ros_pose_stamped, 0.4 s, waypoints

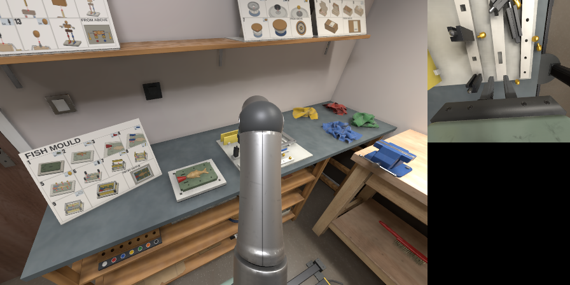R 541 -303 947, 0 1 -100, -100 0 0, 20. Base. Camera 11 114 1511, 73 -33 -60, -41 -91 0
pose: {position: {x: 0.5406, y: -0.3031, z: 0.9473}, orientation: {x: -0.706, y: 0.708, z: 0.004, w: 0.005}}
gripper: {position: 0.0203}
base: {forward: 0.0000, left: 0.0000, turn_left: 0.000}

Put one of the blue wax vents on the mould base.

pose: {position: {x: 0.5347, y: -0.4510, z: 0.9366}, orientation: {x: -0.706, y: 0.708, z: 0.002, w: 0.001}}
